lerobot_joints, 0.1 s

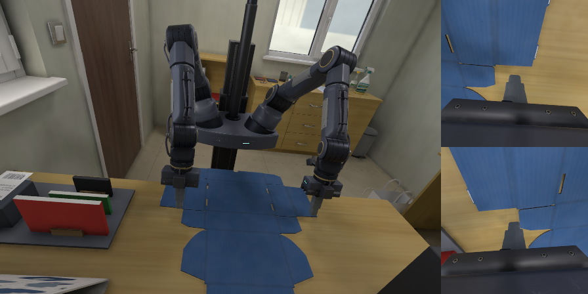R joints -8 48 -12 88 -20 30 16, 592 -205 43, 27 1 -96, 3 100 2, 0. L joints 0 46 -8 87 -23 35 12, 580 245 44, 21 0 -98, -1 100 0, 0. Torso joints 485. Base. Camera 1059 -146 560, -85 8 -53, 2 99 12
{"right_j1.pos": -7.6, "right_j2.pos": 48.2, "right_j3.pos": -12.2, "right_j4.pos": 87.9, "right_j5.pos": -20.3, "right_j6.pos": 29.6, "right_j7.pos": 16.3, "right_grip.pos": 0, "left_j1.pos": -0.5, "left_j2.pos": 46.3, "left_j3.pos": -7.8, "left_j4.pos": 86.8, "left_j5.pos": -23.1, "left_j6.pos": 35.2, "left_j7.pos": 11.7, "left_grip.pos": 0, "t1.pos": 484.6, "forward.pos": 0.0, "left.pos": 0.0, "turn_left.pos": 0.0}

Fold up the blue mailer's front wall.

{"right_j1.pos": -3.6, "right_j2.pos": 51.4, "right_j3.pos": -8.3, "right_j4.pos": 76.0, "right_j5.pos": -9.5, "right_j6.pos": 45.5, "right_j7.pos": 22.4, "right_grip.pos": 36, "left_j1.pos": -6.8, "left_j2.pos": 39.9, "left_j3.pos": -9.3, "left_j4.pos": 96.2, "left_j5.pos": -22.8, "left_j6.pos": 34.1, "left_j7.pos": 18.1, "left_grip.pos": 0, "t1.pos": 484.5, "forward.pos": 0.1, "left.pos": 0.0, "turn_left.pos": 0.0}
